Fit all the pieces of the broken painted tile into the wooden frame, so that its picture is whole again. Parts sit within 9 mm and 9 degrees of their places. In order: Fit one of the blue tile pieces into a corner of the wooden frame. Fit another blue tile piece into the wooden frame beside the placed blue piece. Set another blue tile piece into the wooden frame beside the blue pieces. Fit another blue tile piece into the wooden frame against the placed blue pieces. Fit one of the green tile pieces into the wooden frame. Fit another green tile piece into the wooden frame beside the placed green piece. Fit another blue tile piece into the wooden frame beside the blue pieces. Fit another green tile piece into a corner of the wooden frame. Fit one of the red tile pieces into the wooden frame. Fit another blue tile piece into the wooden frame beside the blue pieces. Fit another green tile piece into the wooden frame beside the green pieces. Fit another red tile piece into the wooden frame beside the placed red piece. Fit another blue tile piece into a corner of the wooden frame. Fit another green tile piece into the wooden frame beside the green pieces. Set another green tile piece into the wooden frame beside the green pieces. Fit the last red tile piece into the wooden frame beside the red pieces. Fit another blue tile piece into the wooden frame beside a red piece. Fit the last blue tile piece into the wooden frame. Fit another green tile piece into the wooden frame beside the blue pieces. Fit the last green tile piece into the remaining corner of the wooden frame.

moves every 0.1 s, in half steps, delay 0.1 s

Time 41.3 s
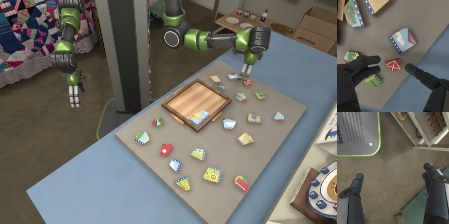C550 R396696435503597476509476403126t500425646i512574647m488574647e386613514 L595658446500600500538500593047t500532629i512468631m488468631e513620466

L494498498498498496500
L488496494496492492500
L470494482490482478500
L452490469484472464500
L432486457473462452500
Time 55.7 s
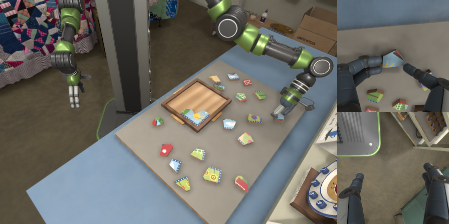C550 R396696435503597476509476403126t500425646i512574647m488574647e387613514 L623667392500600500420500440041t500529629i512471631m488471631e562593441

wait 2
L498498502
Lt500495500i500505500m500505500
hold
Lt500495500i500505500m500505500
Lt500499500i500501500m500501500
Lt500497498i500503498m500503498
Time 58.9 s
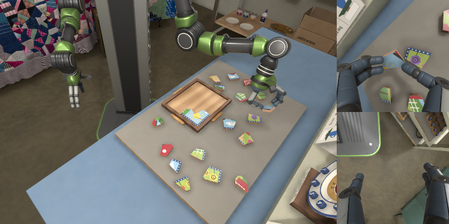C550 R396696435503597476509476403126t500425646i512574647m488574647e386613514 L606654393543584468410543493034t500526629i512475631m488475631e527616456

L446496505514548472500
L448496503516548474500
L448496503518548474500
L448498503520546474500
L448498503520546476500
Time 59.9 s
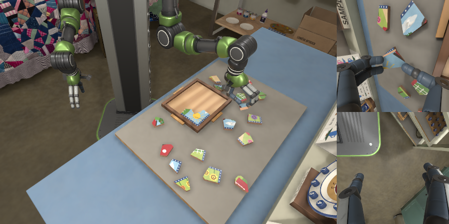C550 R396696435503597476509476403126t500425646i512574647m488574647e386613514 L583653394545578456456562565034t500526629i512475631m488475631e507621465

L450500503524548482500
L450500501526548482500
L450500501526550482500
L450500501528550484500
L448502503528552486500
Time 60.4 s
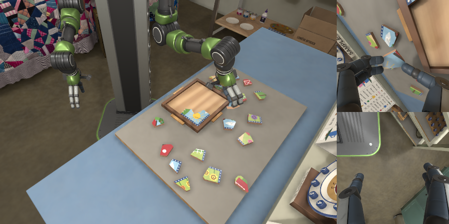C550 R396696435503597476509476403126t500425646i512574647m488574647e386613514 L570653394539581456498548588034t500526629i512475631m488475631e501621472

L450502501528552488500
L450502501528554490500
L450502501530554492500
L450504501532556492500
L450504499532556494500
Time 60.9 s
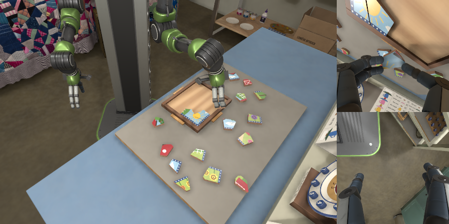C550 R396696435503597476509476403126t500425646i512574647m488574647e386613514 L559654394529587461536528589034t500526629i512475631m488475631e499621475

L452504499534558498500
L452506501534558500500
L452506501536560504500
L450510499538562508500
L450512497540562512500
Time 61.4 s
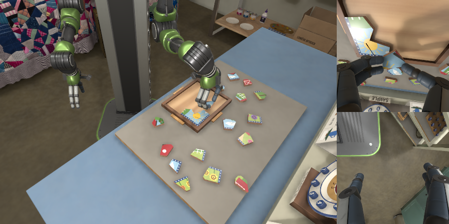C550 R396696435503597476509476403126t500425646i512574647m488574647e386613514 L548656395514596476573506568034t500526629i512475631m488475631e500621475

L456514498538558512500
L462516500532552512500
L472516500522538510500
L482512500512524506500
L492506502506512502500
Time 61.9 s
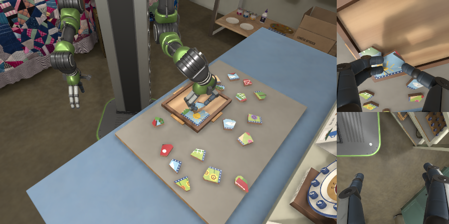C550 R396696435503597476509476403126t500425646i512574647m488574647e386613514 L539660394501600498594500535034t500526629i512475631m488475631e501621471

L496502502
hold
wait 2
L500502502
L500506504500502500500
L500510504
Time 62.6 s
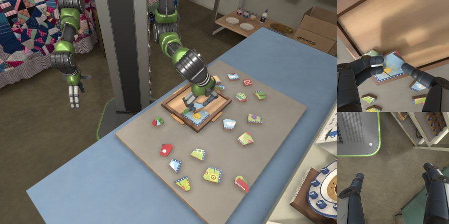C550 R396696435503597476509476403126t500425646i512574647m488574647e386613514 L538660395500600500595500531034t500526629i512475631m488475631e501621471

L500514504
L500514502
L500512502
L500508500
L500506498
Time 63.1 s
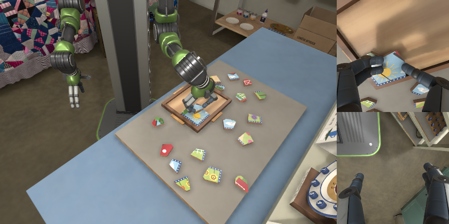C550 R396696435503597476509476403126t500425646i512574647m488574647e386613514 L538663395500600500595500531034t500526629i512475631m488475631e501621472

L498504496
L498502496
L498500496
L498500496
hold
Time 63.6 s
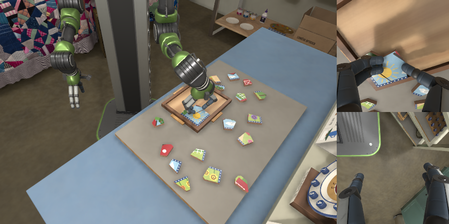C550 R396696435503597476509476403126t500425646i512574647m488574647e386613514 L538664394500600500595500531034t500526629i512475631m488475631e501621472

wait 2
Lt500491496i500507498m500507498
Lt500497499i500502499m500502499
Lt500501500i500499500m500499500
Lt500503500i500498500m500498500
Lt500504500i500496500m500496500
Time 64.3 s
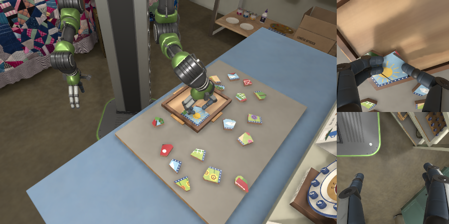C550 R396696435503597476509476403126t500425646i512574647m488574647e386613514 L538664394500600500595500531035t500526629i512474631m488474631e501621471

L500500500t500506500i500495500m500495500
hold
hold
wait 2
L500498502
L500492502
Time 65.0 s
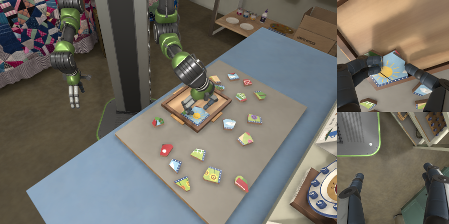C550 R396696435503597476509476403126t500425646i512574647m488574647e386613514 L538665393500600500595500531046t500532629i512469631m488469631e501621471

L498484500
L498474488500508500500
L496470472500518500500
L495470438500538500500
L493476406500558500500
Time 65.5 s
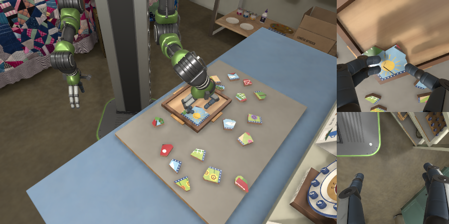C550 R396696435503597476509476403126t500425646i512574647m488574647e386613514 L537660388500600500598500520046t500532629i512469631m488469631e502621467

L491486378500574500500
L490494362500584500500
L488500354498586500500
L490502354498584500500
L489506370498574500500
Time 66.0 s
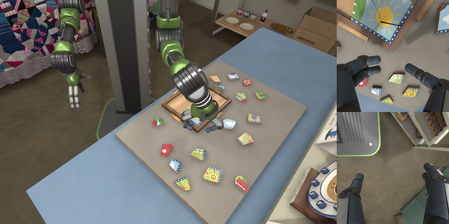C550 R396696435503597476509476403126t500425646i512574647m488574647e386613514 L535658358500600501591500459046t500532629i512469631m488469631e505618448

L491508394498560500500
L493508430496540502500
L496506460496524502500
hold
hold
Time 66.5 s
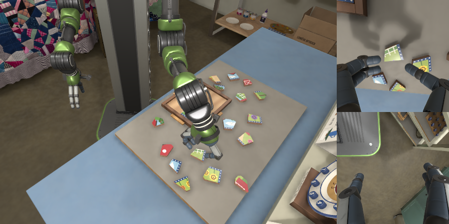C550 R396696435503597476509476403126t500425646i512574647m488574647e386613514 L534660342500600500574500433046t500532629i512469631m488469631e507615438

L500500500
hold
hold
L500510502
L500522502
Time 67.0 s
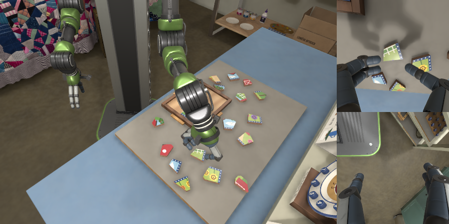C550 R396696435503597476509476403126t500425646i512574647m488574647e386613514 L534660341500600500574500433046t500532629i512469631m488469631e507615438

L500530502
L500530502
L500526502
L500520502
hold
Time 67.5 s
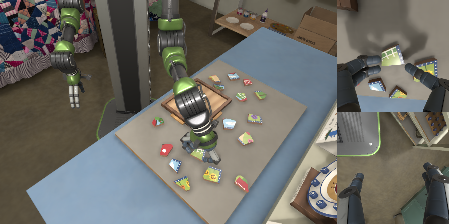C550 R396696435503597476509476403126t500425646i512574647m488574647e386613514 L534667341500600500574500433046t500532629i512469631m488469631e507615439

hold
hold
Lt500496501i500504500m500505500
Li500505500
Lt500495501i500505500m500505500
Lt500495500i500502500m500500499
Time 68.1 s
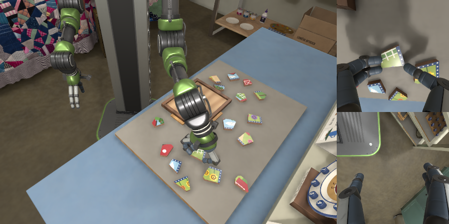C550 R396696435503597476509476403126t500425646i512574647m488574647e386613514 L534667341500600500574500433040t500529630i512472631m488472631e507615439

Lt500496498i500503499m500503499
Li500503498m500504498
Lt500495497i500506498m500506498
Lt500494498
Lt500493497
Lt500492497i500506498m500507498
Li500507498
hold
Lt500490496i500508497m500508498
hold
L500496502
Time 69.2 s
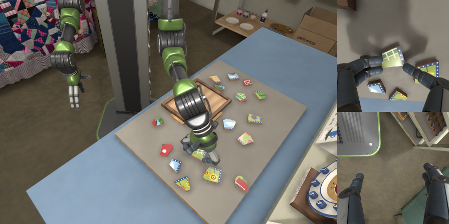C550 R396696435503597476509476403126t500425646i512574647m488574647e386613514 L534667341500600500574500433038t500528629i512473631m488473631e507615439

L500490502t500489495i500509496m500509497
L500480502
L498466502
L498456502500496500500
L496456508500484500500
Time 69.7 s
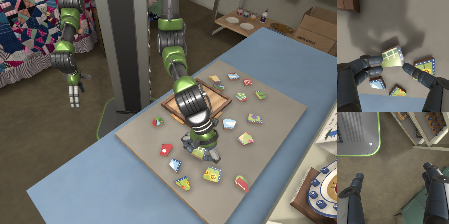C550 R396696435503597476509476403126t500425646i512574647m488574647e386613514 L534663342500600500575500433038t500528629i512473631m488473631e507615438

L496464514500470500500
L494478524500452500500
L492488532500438500500
L492494536498428498500
L490496538496422498500
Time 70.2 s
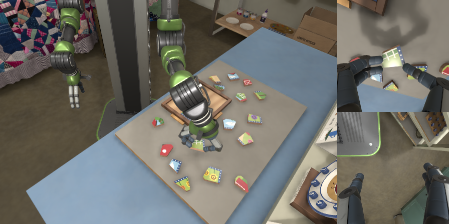C550 R396696435503597476509476403126t500425646i512574647m488574647e386613514 L532658346500600499592500460038t500528629i512473631m488473631e506615438

L490496540490420500500
L490494542482420500500
L488492542470420502500
L488490542460422502500
L488488544452422505500
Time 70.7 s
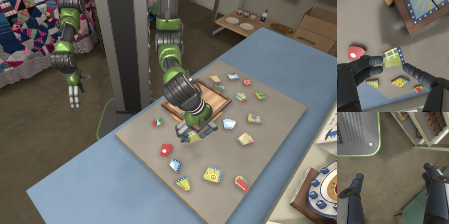C550 R396696435503597476509476403126t500425646i512574647m488574647e386613514 L530657354503599485598500522038t500528629i512473631m488473631e504617442

L490488544446424509500
L490488544446426515500
L490490544450428521500
L490490542456430530500
L490494542462430536500
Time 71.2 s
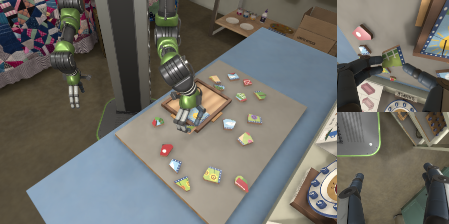C550 R396696435503597476509476403126t500425646i512574647m488574647e386613514 L528654363512587452568528567038t500528629i512473631m488473631e502621460

L492494540470432538500
L490496540476434542500
L490496538478436544500
L490498540481438546500
L492498538483438548500
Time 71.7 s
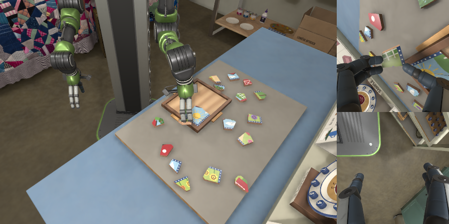C550 R396696435503597476509476403126t500425646i512574647m488574647e386613514 L525653373515578440507560580038t500528629i512473631m488473631e501621474

L490500540487438548500
L490500538489438550500
L490500538491438550500
L490500538493438550500
L490500538495438548500
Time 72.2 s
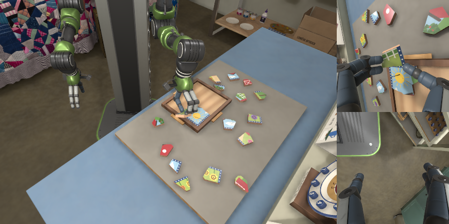C550 R396696435503597476509476403126t500425646i512574647m488574647e386613514 L523653381515579440448557563038t500528629i512473631m488473631e497621482

L490502538499436548500
L490502538503436548500
L490502536509434548500
L490504536515432546500
L492506534524430544500
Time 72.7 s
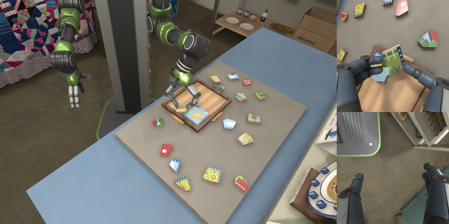C550 R396696435503597476509476403126t500425646i512574647m488574647e386613514 L521654389513585449410531530038t500528629i512473631m488473631e494620487

L492510534530432540500
L492514530540434536500
L492516526546438531500
L494518522548444525500
L496520520544450518500
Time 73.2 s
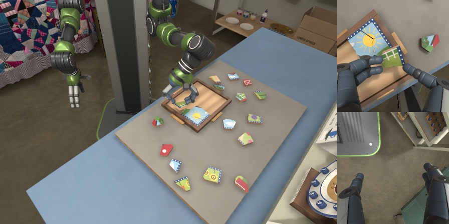C550 R396696435503597476509476403126t500425646i512574647m488574647e386613514 L519657396505598480401502483038t500528629i512473631m488473631e494620486

L496518514532464512500
L498512510518480506500
L498504506508492502500
L500502504
hold
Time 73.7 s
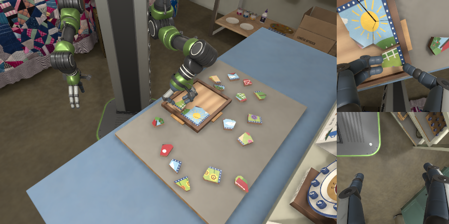C550 R396696435503597476509476403126t500425646i512574647m488574647e386613514 L518660399500600500407500463038t500528629i512473631m488473631e496621481

L500500500
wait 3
L500502504
L500506506
L500510506500498500500
L498514504
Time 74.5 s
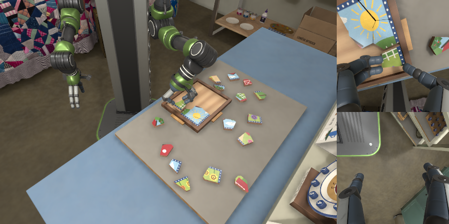C550 R396696435503597476509476403126t500425646i512574647m488574647e386613514 L518661400500600500407500463038t500528629i512473631m488473631e496620482

L498514502
L500512500
L500510498
L500508496
L500504494
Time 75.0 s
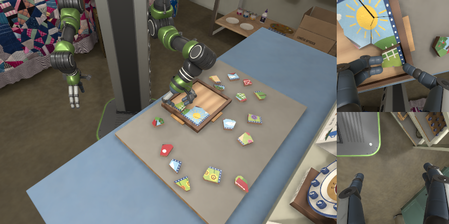C550 R396696435503597476509476403126t500425646i512574647m488574647e386613514 L518664400500600500407500462038t500528629i512473631m488473631e496620482

L502502494
hold
hold
hold
Lt500492497i500508497m500507498
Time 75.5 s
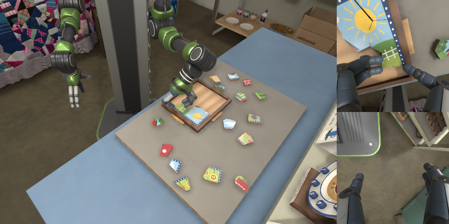C550 R396696435503597476509476403126t500425646i512574647m488574647e386613514 L518665399500600500407500462038t500528629i512473631m488473631e496621481

Lt500497499i500503499m500503499
Lt500501500i500499500m500499500
Lt500502500i500498500m500498500
Lt500503500i500497500m500497500
Li500497500m500497500
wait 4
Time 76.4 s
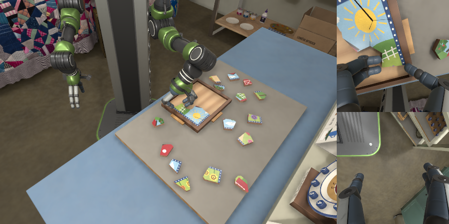C550 R396696435503597476509476403126t500425646i512574647m488574647e386613514 L518665399500600500407500462044t500531629i512470631m488470631e496621482

L500498500
L500492500
L502484502
L514476506500492500500
L532470510500482500500
L568470521500462500500
L604476529500442500500
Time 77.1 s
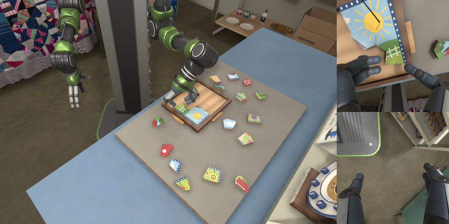C550 R396696435503597476509476403126t500425646i512574647m488574647e386613514 L520661399500600500409500458044t500531629i512470631m488470631e496621481

L636486540500426498500
L656494544500416498500
L665498548500414498500
L669500548500416498500
L669502548500420498500
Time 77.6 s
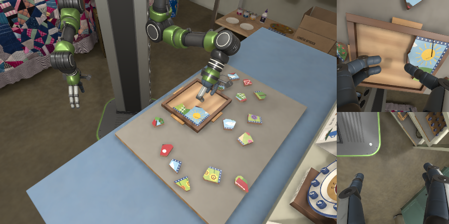C550 R396696435503597476509476403126t500425646i512574647m488574647e386613514 L554658408499600500450499413044t500531629i512470631m488470631e497621474

L665504548502426498500
L646506544502438498500
L620508535502450498500
L582510523500468496500
L548508515500482496500
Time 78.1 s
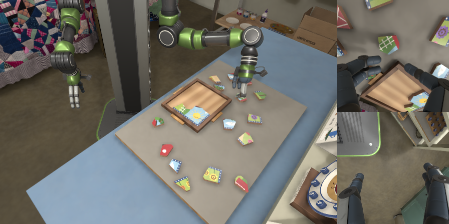C550 R396696435503597476509476403126t500425646i512574647m488574647e386613514 L586659418499600500498500400044t500531629i512470631m488470631e510621468

hold
hold
hold
L498498500500500500500
hold
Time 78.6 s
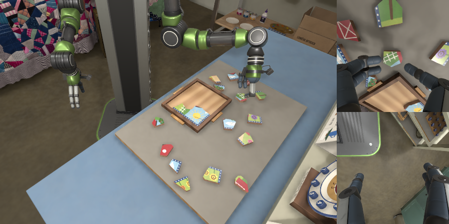C550 R396696435503597476509476403126t500425646i512574647m488574647e386613514 L590660419500600500503500400044t500531629i512470631m488470631e511621467

L500500500
L498510502
L498522502
L496530504500502500500
L498532504
L498526502
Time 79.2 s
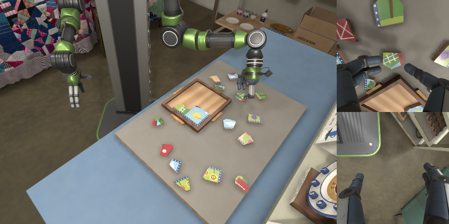C550 R396696435503597476509476403126t500425646i512574647m488574647e386613514 L590663419500600500503500400044t500531629i512470631m488470631e510621468

L498520502
hold
hold
hold
Lt500496500i500504500m500504500
Lt500495500i500505500m500505500
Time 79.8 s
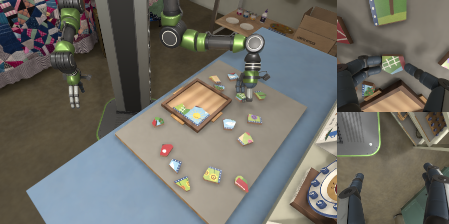C550 R396696435503597476509476403126t500425646i512574647m488574647e386613514 L590668419500600500502500400044t500531629i512470631m488470631e510621468

Li500505500m500505500
Lt500495500i500502500m500505500
L500500500t500497499i500503499m500502499
Lt500493496i500506497m500505497
Lt500489494i500509496m500508496
hold
Lm500509497
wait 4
L498500500
hold
hold
hold
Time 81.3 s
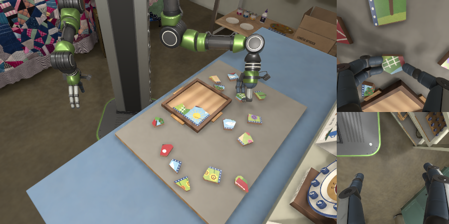C550 R396696435503597476509476403126t500425646i512574647m488574647e386613514 L590667419500600500502500400037t500527629i512473631m488473631e510621468

L498496500
L498490500
L500482500
L500470500500502500500
L498460500500504500500
L492458500500514498500
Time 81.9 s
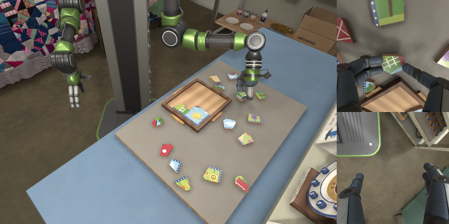C550 R396696435503597476509476403126t500425646i512574647m488574647e386613514 L590663419500600500501500400037t500527629i512473631m488473631e511621468

L484462498498528496500
L474472496496548492500
L464482494494564486500
L458488492490576476500
L454490491488582466500
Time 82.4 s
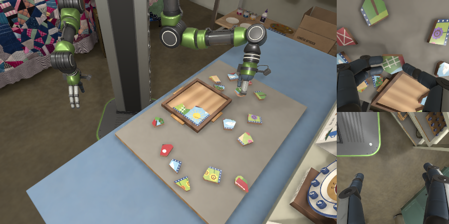C550 R396696435503597476509476403126t500425646i512574647m488574647e386613514 L585657418506600496470499405037t500527629i512473631m488473631e510621468

L452488491488584458500
L452488493489584452500
L452488491493582450500
L452490491497580450500
L454492491505580452500
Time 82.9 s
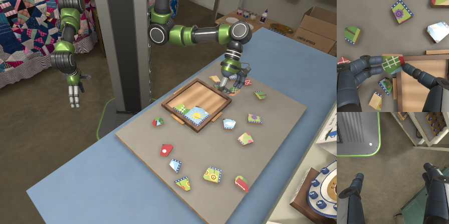C550 R396696435503597476509476403126t500425646i512574647m488574647e386613514 L575655415532592476419513442037t500527629i512473631m488473631e497621473

L454494491511578454500
L456494490514578458500
L456496490518576460500
L456498490524576462500
L456498490526574462500
